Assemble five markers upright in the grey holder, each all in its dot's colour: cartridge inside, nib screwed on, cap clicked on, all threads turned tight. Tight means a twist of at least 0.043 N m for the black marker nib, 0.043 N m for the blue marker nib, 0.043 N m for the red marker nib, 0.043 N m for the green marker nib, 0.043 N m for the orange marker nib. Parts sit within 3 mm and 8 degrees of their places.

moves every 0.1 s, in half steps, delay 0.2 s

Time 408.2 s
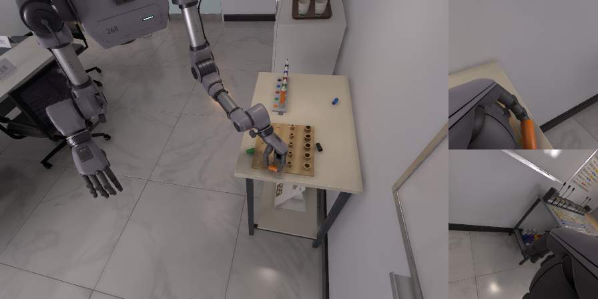C550 R394651354500600500552500415096t515488623i526605624m505606625r484606622l460602603e352641438 L528702393483590460406497533017t515477624i522434625m505456566r488459559l473461554e460641482

L483502556498476501500t501493499i499506499
L489508543498480501500t501492499i499507499m500499499r500500499l500500499
L493514526500488500500t501493499i499506499m500499498
L496518512502494499500t502494499i500504499m500499499
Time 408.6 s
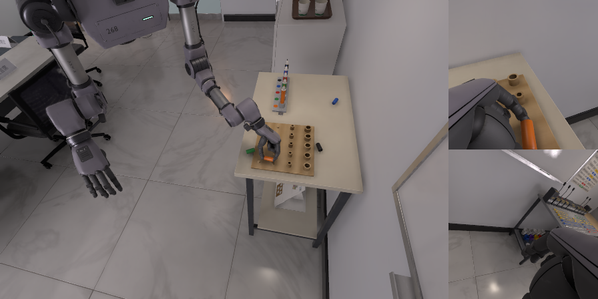C550 R394651354500600500552500415096t515488623i526605624m505606625r484606622l460602603e352641438 L525702406490590457401496515017t515477624i522434625m505456566r488458558l472461553e453641491

L498518505m500500501r500500501
Ll500500501
L502504499t501494499
Lt500494499
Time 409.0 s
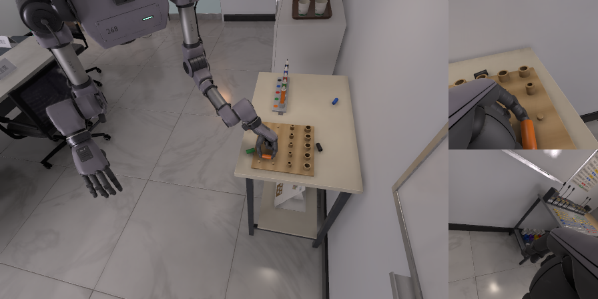C550 R394651353500600500552500415096t515488623i526605624m505606625r484606622l460602603e352641438 L524706408492590457401497511018t516478624i522434625m505455566r488458558l472461553e452641491

L500502500t500493499
Lt500494499
L500502500500498500500t500498500i500501500
Lt500501500i500499500
L500502500500496500500
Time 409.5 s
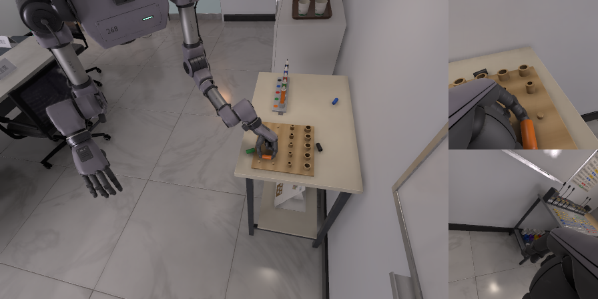C550 R394651354500600500552500415096t515488623i526605624m505606625r484606622l460602603e352641438 L524706408492590457401496511018t516478624i522434625m505456566r488458559l473461554e452641491

Lt500501500i500499500
L497502499499496498500t500502500i500499500
L497498499t500504500i500497500
L497482499500498500500t500508500i501491500m500500502r500501502l500501502
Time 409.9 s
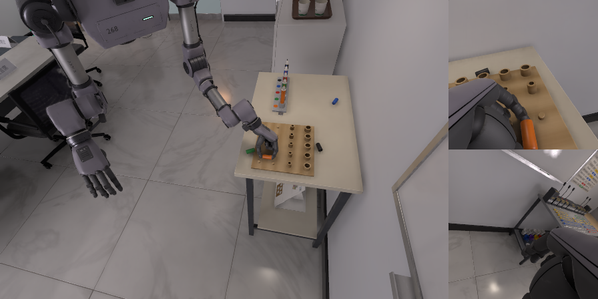C550 R394651354500600500552500415096t515488623i526605624m505606625r484606622l460602603e352641438 L524706408493590457400496509020t516479624i522432625m505456566r488458559l473461554e452641491

L500462500500500500500t499510500i501488500m500501505r500501504l500501504
L509452501501504497500t499505500i501491500m500500505r500501505l500501504
L519456503505512496500m500501505r500501505l500501504
L548468507512530487500m500500503
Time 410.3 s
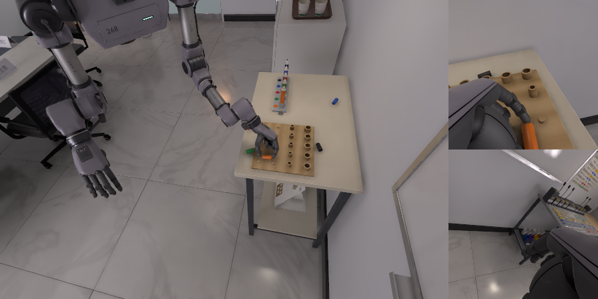C550 R394651354500600500552500415096t515488623i526605624m505606625r484606622l460602603e352641438 L524702408494590457400497508030t516486624i523424625m505456568r488459561l473462555e451641491

L579480510519548477500t500499500m500500503
L603488516526562473500r500500501
L612490517529570469500m500500501
L612492517530572467500
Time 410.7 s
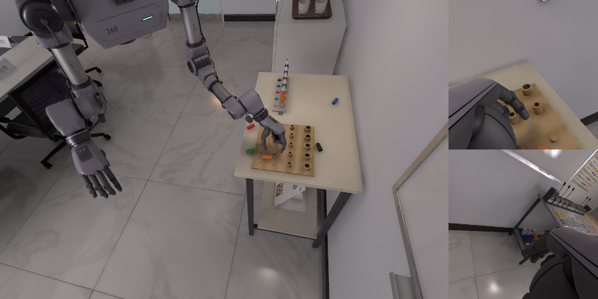C550 R394651353500600500552500415096t515488623i526605624m505606625r484606622l460602603e352641438 L533695410494594466404504528034t515487624i523420625m505456573r489460565l473463559e459641494

L610492517530572467500
L610492517528572468500
L606492519529570469500
L595498517526562473500
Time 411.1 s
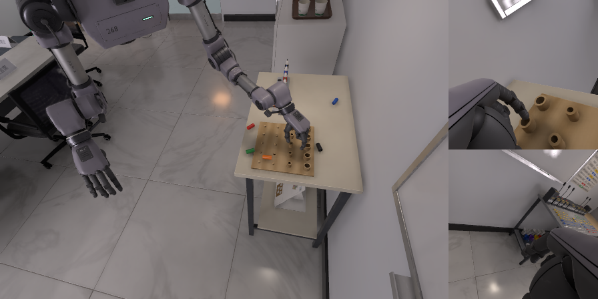C550 R394651354500600500552500415096t515488623i526605624m505606625r484606622l460602603e352641438 L560693414506599489437513577034t515487624i523420625m505456574r489460566l473463559e488635495

L578504513521552477500
L547516510513534484500
L521524505505516492500
L505522502503506497500
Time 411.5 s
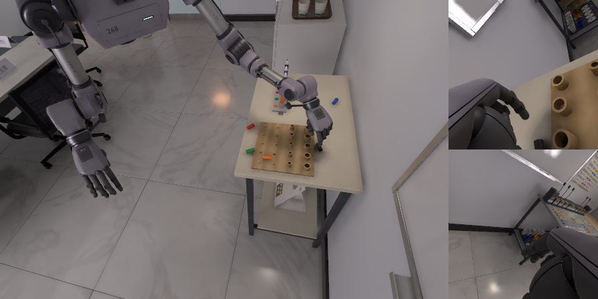C550 R394651353500600500552500415096t515488623i526605624m505606625r484606622l460602603e352641438 L579693418522597500476506597034t515487624i523420625m505456574r489460566l473463559e502628489

L500510500
hold
hold
L502514499t500499500i500502500
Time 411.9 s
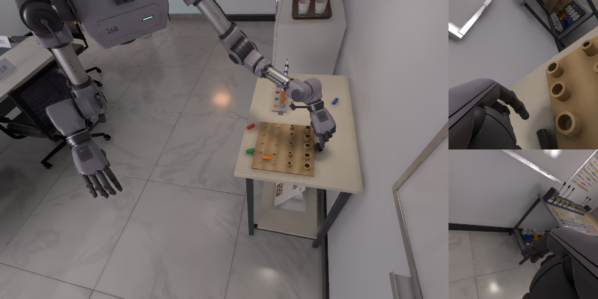C550 R394651353500600500552500415096t515488623i526605624m505606625r484606622l460602603e352641438 L581697418525597500480505598034t515487624i523420625m505456574r489460566l473463559e503628487

L504528499t500497500i500503500
L506536498498500501500t500492499i499507499m500500498r500500498l500500499
L506534500t500499500i500501500m500501500r500501500l500500501
L505534502m500500501
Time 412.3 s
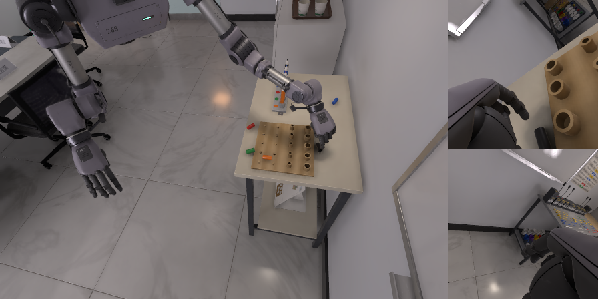C550 R394651353500600500552500415096t515488623i526605624m505606625r484606622l460602603e352641438 L581700418525597500480505598031t515485624i523422625m505456574r489460566l473463559e504627483

L504528500m500500501r500500501l500500501
L502518499
hold
hold
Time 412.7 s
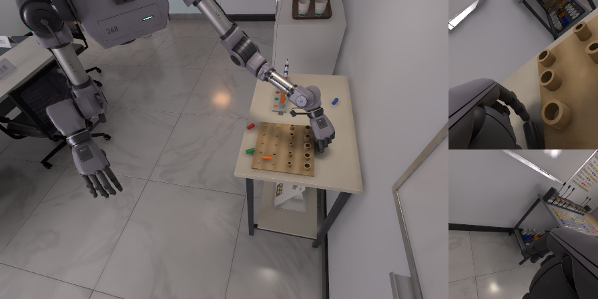C550 R394651354500600500552500415096t515488623i526605624m505606625r484606622l460602603e352641438 L582707418524597500480505598030t515484624i523423625m505457575r489461566l473463560e505625479

hold
Lt500496500i500503500
Lt500494500i500505500
hold
Lt500495500i499504500
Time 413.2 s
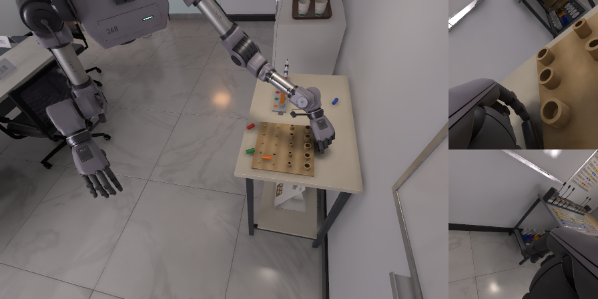C550 R394651354500600500552500415096t515488623i526605624m505606625r484606622l460602603e352641438 L583707418524597500480505598028t515483624i523425625m505457574r489460566l473463560e505625478

Lt500495500i499504500
Li499504500
Lt501495500i500504500
Lt501495500i500504500
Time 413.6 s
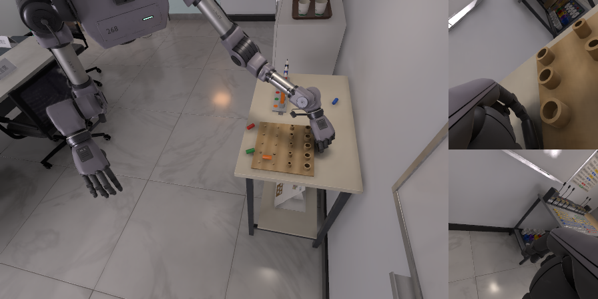C550 R394651354500600500552500415096t515488623i526605624m505606625r484606622l460602603e352641438 L583707418524597500480505598020t514479625i523430625m505457574r489460566l473463560e505625478

Lt501495500i500504500
Lt501497499i500502499
Lt501493498i500506498m500500498r500500499l500500498
Lt501488497i499510497m500500497r500500497
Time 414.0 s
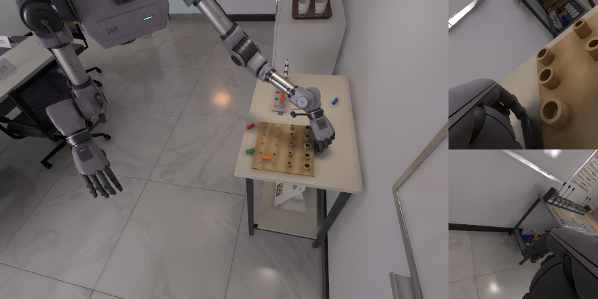C550 R394651354500600500552500415096t515488623i526605624m505606625r484606622l460602603e352641438 L583707418524597500480505598018t514477625i522432626m505457574r489460566l473463560e505625478

L500492500m500500497l500500497
L500476500m500500497r500500497
L499462503t502491498i499508498m500500497r500500497l500500498
L497456503t502495499i500504499m500500497l500500498
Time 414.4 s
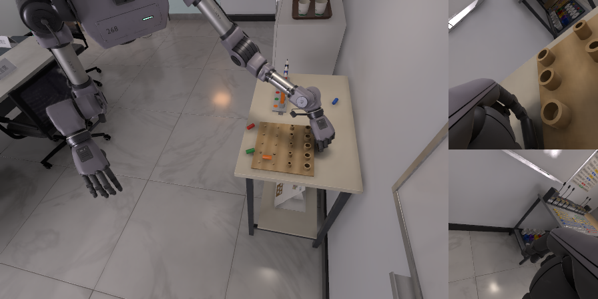C550 R394651353500600500552500415096t515488623i526605624m505606625r484606622l460602603e352641438 L582706418524597500480505598016t514476624i522433625m505456571r489460563l473463557e505625479

L483464507t502496500i500503500m500500497r500500497l500500498
L463478510m500500497r500499498l500499498
L436492517t501495499i500504499
L417500524t501493499i500505499m500499498r500499499l500499499
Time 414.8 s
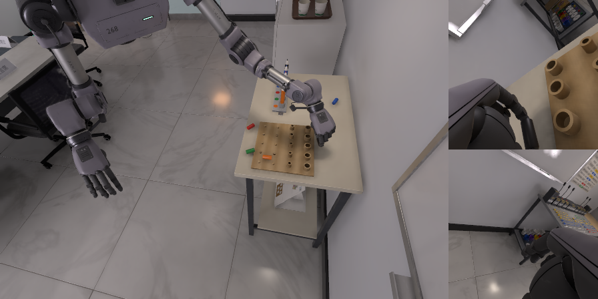C550 R394651353500600500552500415096t515488623i526605624m505606625r484606622l460602603e352641438 L579697420525597500480505598017t515477624i522433625m505456567r489460559l473462555e501629489

L407502526t501492498i500506498r500499499l500499498
L405502526t501491498i499507498m500499498r500499498
L403502527t501490498i499509498l500499498
L404502529t501489498i499510498m500500498r500499498
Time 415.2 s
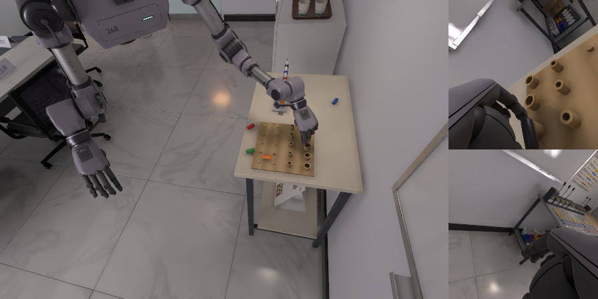C550 R394651354500600500552500415096t515488623i526605624m505606625r484606622l460602603e352641438 L560697425525597500480505598017t514476624i522433625m505455565r488458558l473461553e489634504

L404502529l500499499
L407502526l500499499
L418504521
L436510518
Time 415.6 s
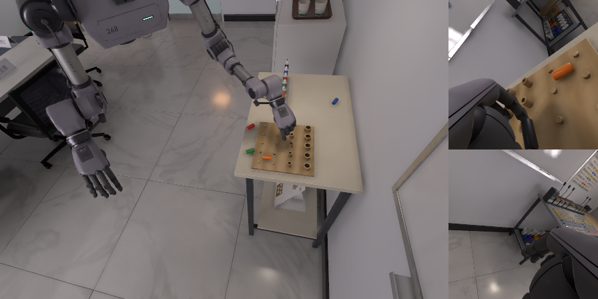C550 R394651354500600500552500415096t515488623i526605624m505606625r484606622l460602603e352641438 L542697430525597500480505598017t514476624i522433625m505455563r488457556l472460552e478636513

L458518512t502491498i499508498
L479528506t502494499i499504499
L494532500t502496499i500503499m500500501r500500501l500501501
L500528500m500500502r500501502l500501502
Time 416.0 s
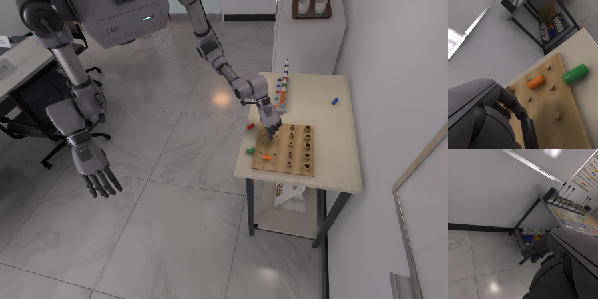C550 R394651354500600500552500415096t515488623i526605624m505606625r484606622l460602603e352641438 L530700433525597500480505598017t514476624i522433625m505455563r488457556l472460551e466637518

L502518499m500500503
Lt501495499r500501502l500501502
hold
hold
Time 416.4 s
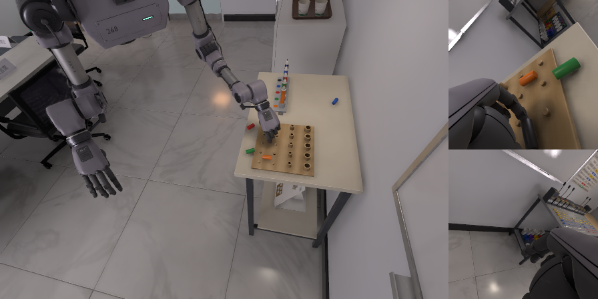C550 R394651354500600500552500415096t515488623i526605624m505606625r484606622l460602603e352641438 L530705433524597500480505598018t515477624i522433625m505455566r488458558l473461553e464638516

L500502500500498500500t501497500i500502500
L500500500500496500500t500501500i500501500r500500499l500499499
L500500500500496500500i500499500
L500502500500496500500t500501500
Lt500501500i500499500
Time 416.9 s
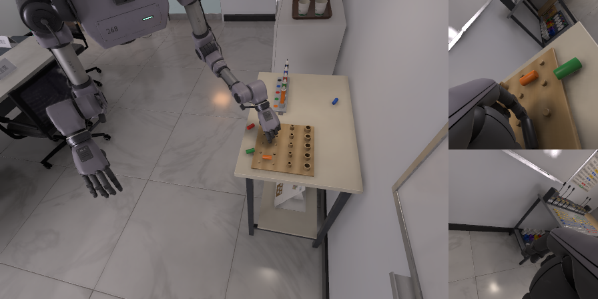C550 R394651354500600500552500415096t515488623i526605624m505606625r484606622l460602603e352641438 L530705433524597500478505597019t514478624i522433625m505455566r488458558l472461553e464638516

L500498500500498500500i500498500
L498486501500498500500t501505500i501494500r500500501l500501501
L498472501t501509500i501489500m500501504r500501504l500501503
L500464500t501507500m500501505r500501505l500501504
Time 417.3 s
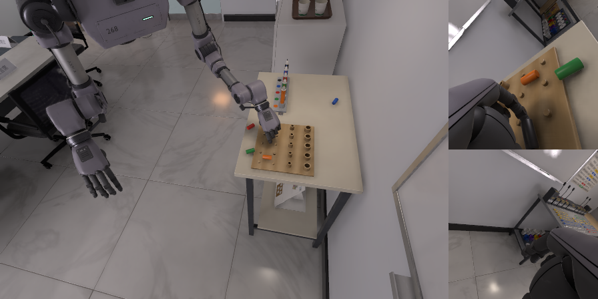C550 R394651354500600500552500415096t515488623i526605624m505606625r484606622l460602603e352641438 L530704433524597501477505597022t514479624i523430625m505455566r488458558l472460553e463638516

L502466499m500500506r500501505l500501504
L502480499m500500504r500501504l500501504
Lm500500503r500500503
L500500500r500500502
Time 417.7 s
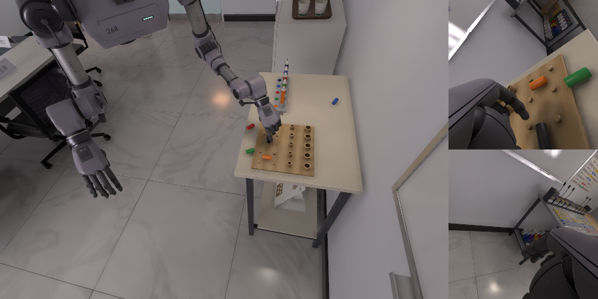C550 R394651354500600500552500415096t515488623i526605624m505606625r484606622l460602603e352641438 L530698433524597501476505597033t515486624i523421625m505456572r489460564l473462558e464637518

hold
hold
hold
hold
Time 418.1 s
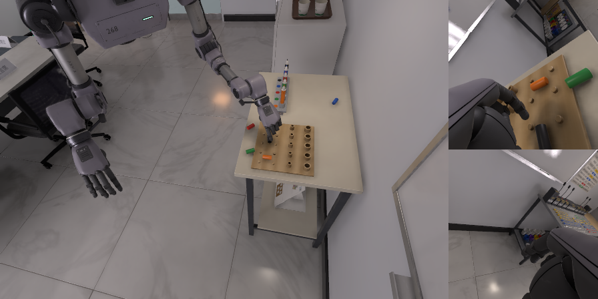C550 R394651354500600500552500415096t515488623i526605624m505606625r484606622l460602603e352641438 L530698433524597501476505597033t515487624i523421625m505456574r489460566l473462559e464637518

Lt500502501i500497501m500500503
Lt500509501i501489502m500497518
Lt500518501i501484502m500483539
Lt500522499i502479499m500452547
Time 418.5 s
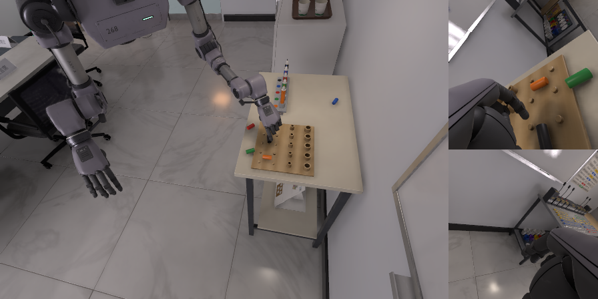C550 R394651354500600500552500415096t515488623i526605624m505606625r484606622l460602603e352641438 L530698433524597501476505597038t515489625i524417626m505457579r489460566l473462559e464637518

Lt500517497i502484497m500439533
Lm500453513
Lm500477501
Lm500494499
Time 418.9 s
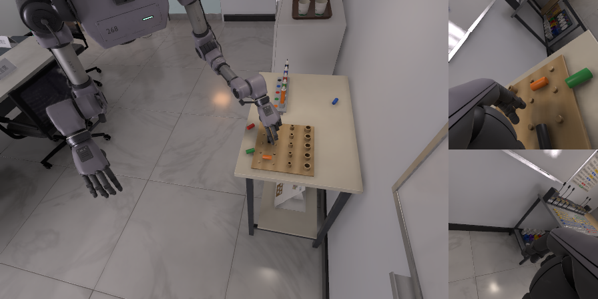C550 R394651354500600500552500415096t515488623i526605624m505606625r484606622l460602603e352641438 L530698433524597501476505597096t515510623i526395625m505400626r489460566l473462559e464637518

Lt500501500
hold
Lt500496501i500501500
L500498500501516502500t500489501i500504501m500504500
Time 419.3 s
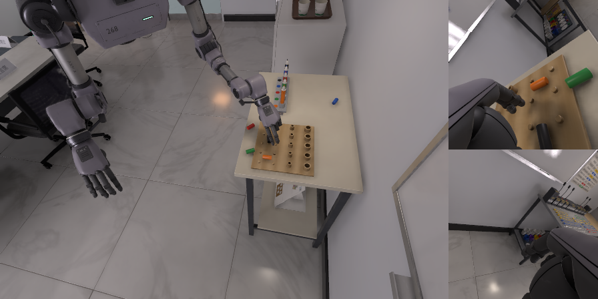C550 R394651354500600500552500415096t515488623i526605624m505606625r484606622l460602603e352641438 L530698433524597501476505597096t515513623i526394624m505394625r489460566l473462559e464637518

L501494502503536501500t500488501i499507501m500507500
L506490504505558502500t500488501i499509501m500510500
L506488504506574504500t500490500i499511500m500511500
L505486502506584504500t500489500i499511500m500511500
